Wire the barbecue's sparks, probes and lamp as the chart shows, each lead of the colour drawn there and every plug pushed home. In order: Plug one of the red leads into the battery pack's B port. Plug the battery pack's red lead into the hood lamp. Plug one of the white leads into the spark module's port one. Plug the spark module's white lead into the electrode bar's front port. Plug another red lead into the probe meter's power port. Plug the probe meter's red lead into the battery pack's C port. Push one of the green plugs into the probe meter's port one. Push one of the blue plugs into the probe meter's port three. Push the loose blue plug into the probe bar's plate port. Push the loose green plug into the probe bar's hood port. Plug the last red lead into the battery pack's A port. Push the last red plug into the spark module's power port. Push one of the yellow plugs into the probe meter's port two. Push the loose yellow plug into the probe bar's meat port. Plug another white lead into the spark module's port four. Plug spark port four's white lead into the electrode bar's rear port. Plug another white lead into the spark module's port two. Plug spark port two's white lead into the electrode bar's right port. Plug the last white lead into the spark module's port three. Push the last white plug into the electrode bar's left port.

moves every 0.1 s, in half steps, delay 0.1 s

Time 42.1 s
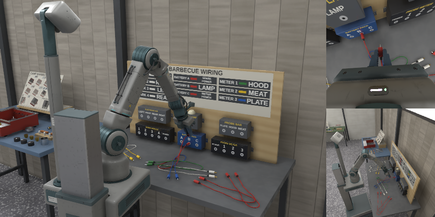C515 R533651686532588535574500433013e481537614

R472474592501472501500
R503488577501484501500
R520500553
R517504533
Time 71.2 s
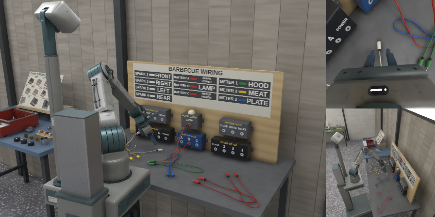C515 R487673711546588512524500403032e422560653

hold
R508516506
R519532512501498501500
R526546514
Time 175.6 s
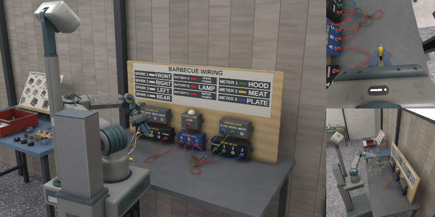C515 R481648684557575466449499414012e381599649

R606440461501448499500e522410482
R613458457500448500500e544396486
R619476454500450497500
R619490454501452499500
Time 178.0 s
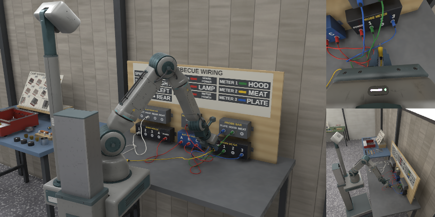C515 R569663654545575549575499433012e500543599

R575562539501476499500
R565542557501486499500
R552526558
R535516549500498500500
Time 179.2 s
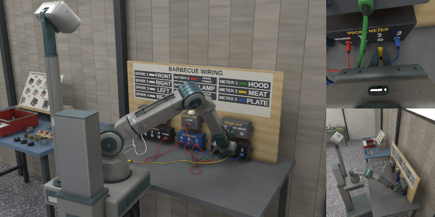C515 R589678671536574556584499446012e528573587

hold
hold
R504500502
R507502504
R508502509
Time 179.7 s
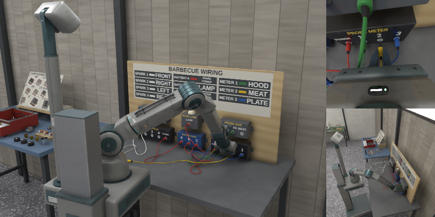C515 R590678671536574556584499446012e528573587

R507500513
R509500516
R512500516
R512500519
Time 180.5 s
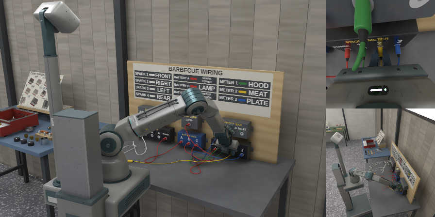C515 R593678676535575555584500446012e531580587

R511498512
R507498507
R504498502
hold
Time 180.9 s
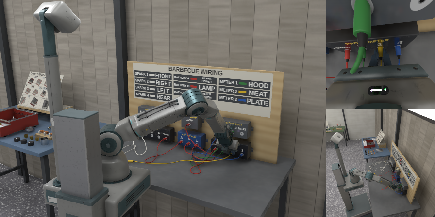C515 R593678676535575555584500446012e532580587

hold
R500500500500500500500
hold
hold
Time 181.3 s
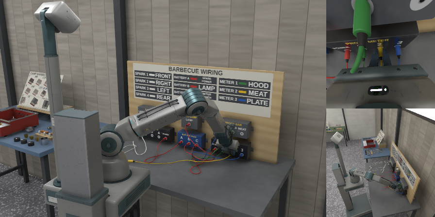C515 R593678676535575556584500446012e531580587

hold
R500500500500500500520
hold
hold
hold
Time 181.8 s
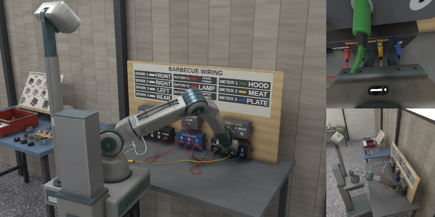C515 R593678676535575556584500446032e531580587

hold
R493486493501500499500
R486470480
R467454459500490500500
R447450437497476500500
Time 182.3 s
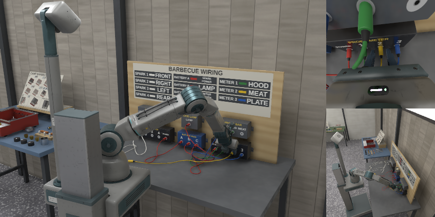C515 R592675674536574556584500446032e530576585

R429448418497462500500
R414450414496452501500
R398456420494444500500
R385464435494438500500
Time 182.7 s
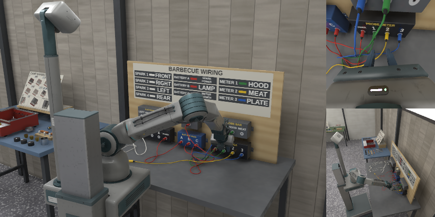C515 R578665659521576561595500468032e528579554

R372478469493438501500
R366492497493438501500e498536469
R361502521492440500500e511528500
R362506528493444498500
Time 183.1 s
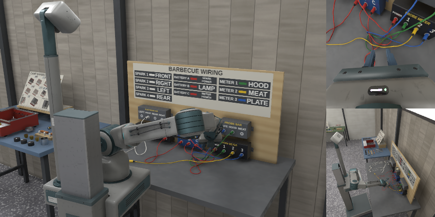C515 R551660651494580560599499511032e524587537

R362508531493444498500
R363508532494444500500
R363508532494444497500e528512562
R363506532494446497500
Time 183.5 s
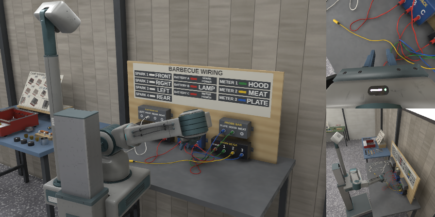C515 R522662658472582549586500550032e528589544

R365506531494446497500
R365506531496446496500e524500598
R366508530497446494500e519504611
R366508530497446494500e513504622
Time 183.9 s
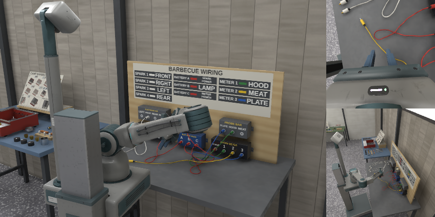C515 R493663665458585532560500580032e534589562

R376512529496450496500e506504626
R390518526497458497500e499510619
R420528517500472497500
R450532511501484499500
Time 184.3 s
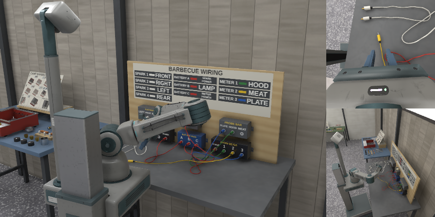C515 R467666671453587513527500596032e535590588

R474528505500494500500
R489520502
R496514501
R497508500
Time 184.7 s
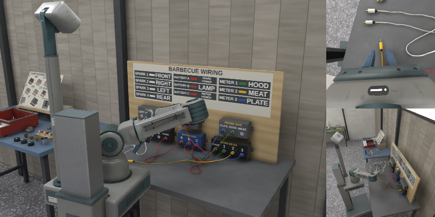C515 R460672673453588510520500598032e534592597

hold
R500502500
hold
R500500500
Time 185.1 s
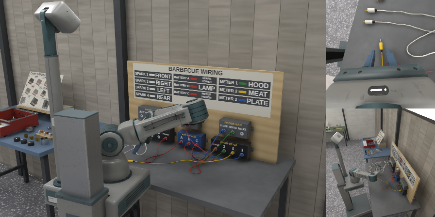C515 R459673673453588510520500598032e534593598

hold
hold
R491516503500498500500
R483534505
R479548506500498497500e497522535
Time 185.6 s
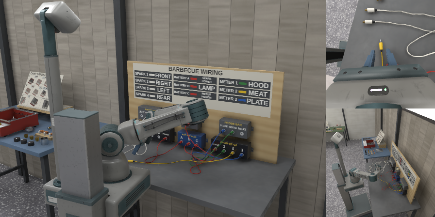C515 R459674673453588510520500598032e534593599

R479552506
R481544504
R489530502500500500500
R493516501
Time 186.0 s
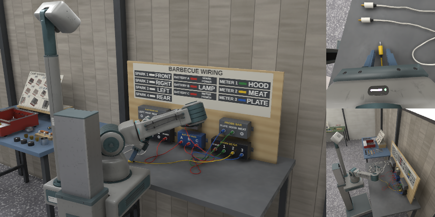C515 R454684674454588509519500598032e534598606

R497510500
hold
hold
hold
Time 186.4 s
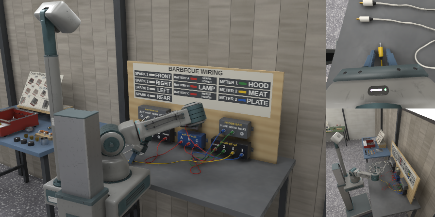C515 R454687674454588509519500598032e533599607

R500500500500500500468
hold
hold
hold
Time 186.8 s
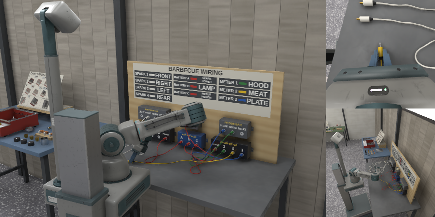C515 R454687674454588509519500598013e533599607

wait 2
R504478499
R514456498500502500500
R538438491500512500500
R568432485500524500500e508460413
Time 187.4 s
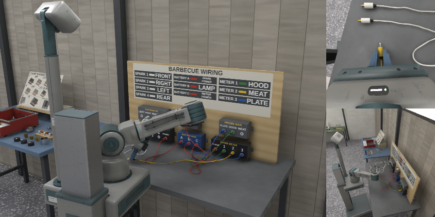C515 R455683674454588509520500598013e533596605

R598442476500538500500e508462383
R618458474500550500500e501464373
R627468472499556501500e491466374
R630468472499556501500e482468385
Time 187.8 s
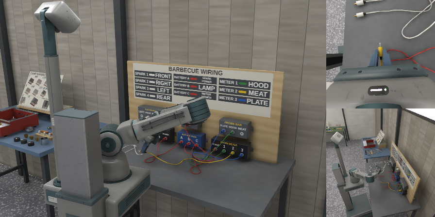C515 R474670669458588521545500590013e535587582

R630468472500556500500e475468397
R630468472500556500500e470468413
R628470473500556500500e468468425
R631470473499556499500e468468440
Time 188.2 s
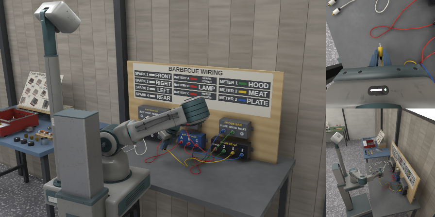C515 R502663663470588536577500564013e530581559

R631468473499556499500e469468452
R630468472500556500500e470468462
R630468472500556500500e474468475
R630468472500556500500e476468487
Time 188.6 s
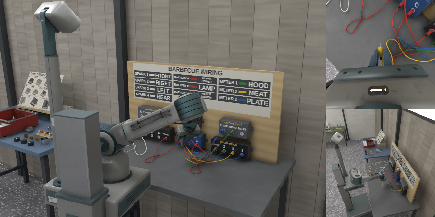C515 R530657657487588545596500527013e523574548

R630468472500556500500e480468499
R628470473500556500500e484470509
R630468474500556500500e490472518
R629470477499554499500e496478528
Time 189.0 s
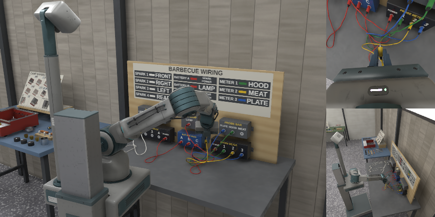C515 R557650650506588547599501486013e519568547

R625476495499548499500e510490546
R618486518499540499500e523506563
R599500547500528500500e536524576
R577508565500516500500e539536579
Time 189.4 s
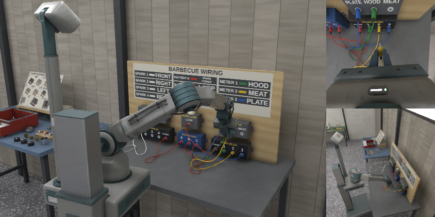C515 R584645649522589541588501452013e522567556

R553512563
R532510549
R517508533
R509506522
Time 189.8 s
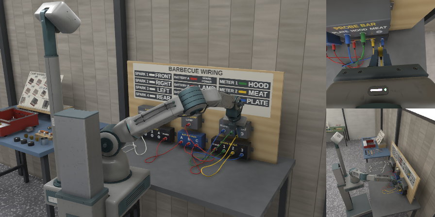C515 R597647661524589539584501446013e528574570

R507504513
R504502507
R501500504
hold
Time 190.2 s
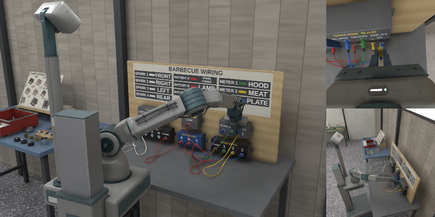C515 R599647664525589539584500446013e530576574

hold
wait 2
R504504504503500497500
R507508507506500495500
R510508510
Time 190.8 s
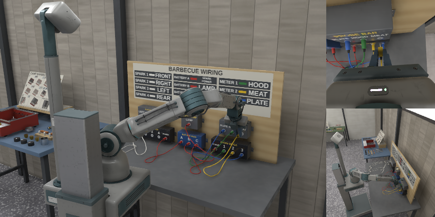C515 R599648664525588540584500446013e530576574

R509502513
R509500516
R511500517
R512500519
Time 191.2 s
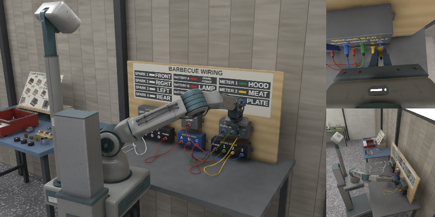C515 R601649667527587542584500446013e531578576

R515500525
R515500522
R518500525
hold
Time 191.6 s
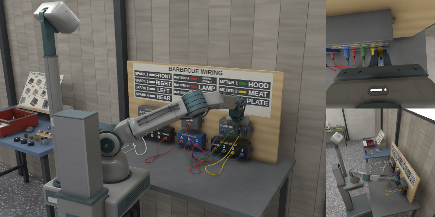C515 R602649669525588540584500446013e532580580

R509502516
R507502510
R503502506
hold
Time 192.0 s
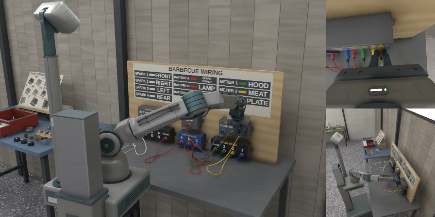C515 R603648670526588540584500446013e532580581

hold
R501500501500500500500
hold
hold
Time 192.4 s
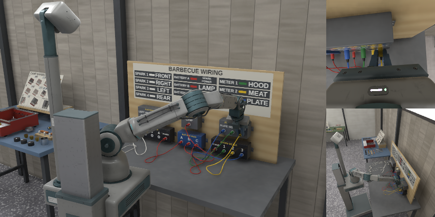C515 R603649670526588540584500446013e531580580

hold
R500500500500500500500
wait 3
R500500500500500500519
hold
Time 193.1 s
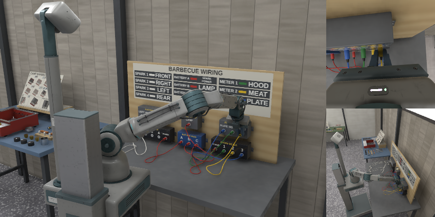C515 R603648670526588540584499446013e531579580

hold
R500500500
hold
R497490497501498499500
R490472490504498499500
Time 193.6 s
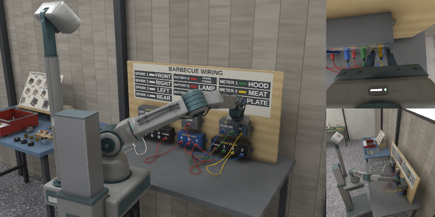C515 R603649670526588540584500446032e531579580

R473464471504488499500
R448466453501472499500
R424482445500454500500
R404498447501440499500e492516401
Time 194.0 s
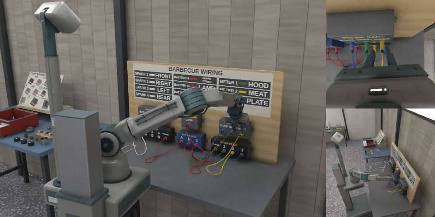C515 R597643664523587544589500454032e529575571

R392514461501432499500e497534412
R386516478501430499500e501538436
R380518500500428500500e507540463
R376518515500428500500e513540485
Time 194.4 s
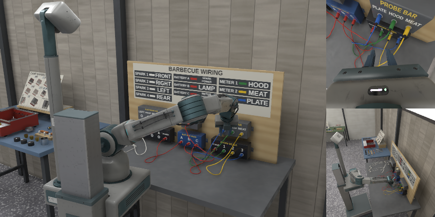C515 R576644656501586550600499499032e527579553

R373518520501430501500e516538502
R373518520501430501500e517536512
R373518520501430501500e520536525
R376520520499430501500e522532535
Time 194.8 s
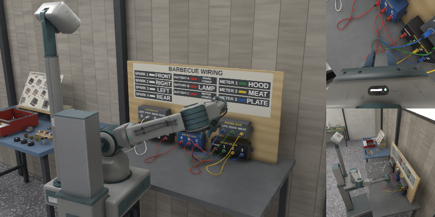C515 R549648659476586545588499548032e530587552

R378520519499430501500
R378518519501430501500
R378516519501430501500
R378518519500432500500e517524577
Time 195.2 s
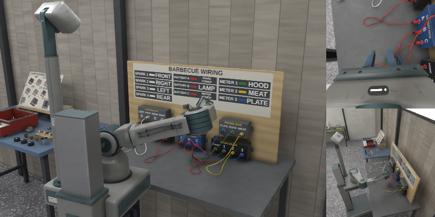C515 R523652664456586527552500585032e534592561

R376518520499432501500e516528587
R378518519500432503500e510522598
R378518519501432501500e504522606
R378518519500432500500
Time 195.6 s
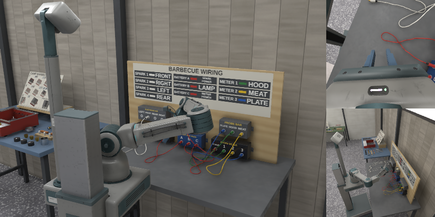C515 R497655668448585502504500600032e537597579

R379518520500432500500
R381518519499432501500e475518631
R379518517499432501500e462522637
R378518519500432500500e447520640
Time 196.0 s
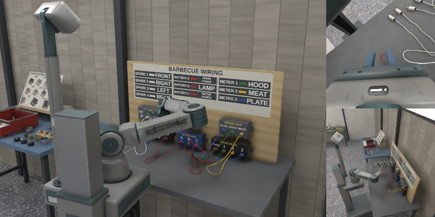C515 R471659672453585476455500589032e534601606

R379518520500432500500e430518642
R381518519500432500500e415520640
R391520515499438501500
R405528510500448503500
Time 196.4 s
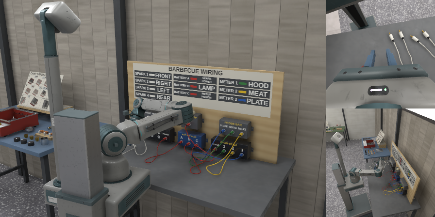C515 R445663676471584455417500555032e520605636

R432534501501464501500
R461534493500480500500
R482530492500492500500
R493522493
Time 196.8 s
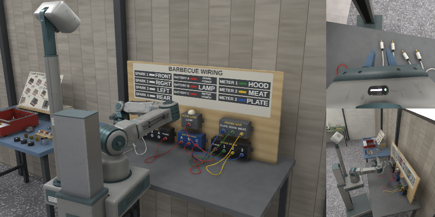C515 R430670677484584448404500529032e506609651

R499514496
R500508497
hold
hold
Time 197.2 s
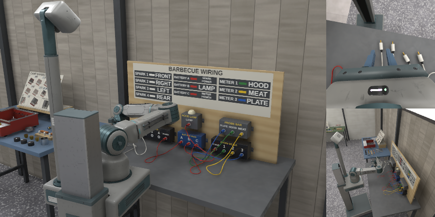C515 R429674676485584448404500528032e506611652

hold
R497516494503500500500e500512500
R493534487e506526497
R494544481
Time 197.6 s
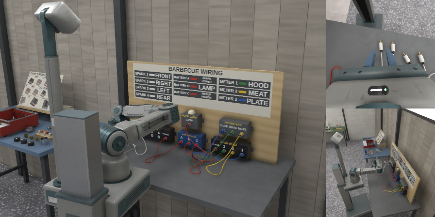C515 R428676675485585449404500528032e506611651

R494546481501500499500
R495540486
R496526490
R497516494
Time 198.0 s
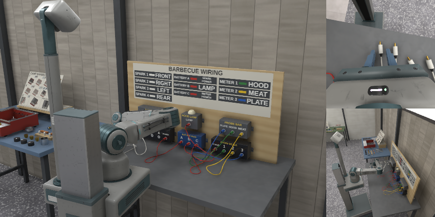C515 R427685672485585449404500528032e507616651

R500508497
R500504500
hold
hold
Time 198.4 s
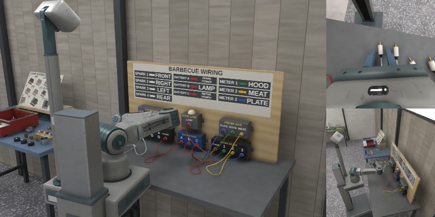C515 R427687671485585449404500528032e507617651

hold
R500498500500500500468
hold
hold
hold
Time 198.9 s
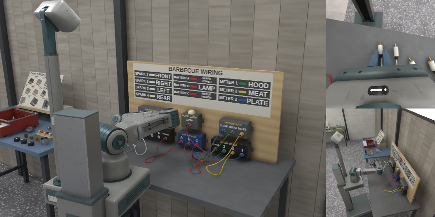C515 R427686671485585449404500528012e507617651

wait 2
R501480504
R504456510500504500500
R511426517500516500500
R516408523500534500500e529454470
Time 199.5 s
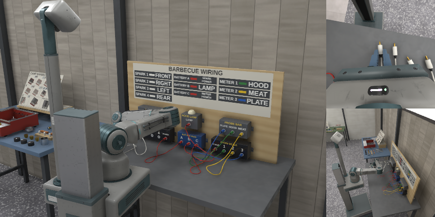C515 R427682672485585450404500529012e507615651

R520408525500552500500
R523420525499564501500
R526424525499568501500
R526426525499570501500e542456436
